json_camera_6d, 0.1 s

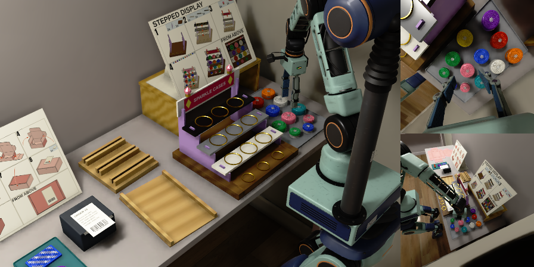R 329 -133 1970, 1 79 61, -29 -58 76, 67. Base. Camera 1206, -1 -79 -61
{"arm": {"position": [0.329, -0.133, 1.970], "rotation": [-0.958, 0.184, -0.218, -0.285, -0.581, 0.762], "gripper": 0.067}, "base": [0.000, 0.000, 0.000]}

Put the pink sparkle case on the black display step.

{"arm": {"position": [0.334, -0.108, 1.991], "rotation": [-0.967, 0.166, -0.194, -0.255, -0.587, 0.768], "gripper": 0.067}, "base": [0.000, 0.000, 0.000]}
